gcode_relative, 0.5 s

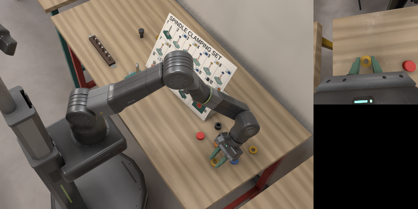R 420 -413 890, -52 3 -85, 7 100 -1, 33. Base. Camera -123 -792 2249, 31 46 -83, 83 -56 0

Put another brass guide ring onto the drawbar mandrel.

G91 G1 X-9.3 Y109.5 Z38.4 A0.1 B-0.4 C-0.5 S28.6
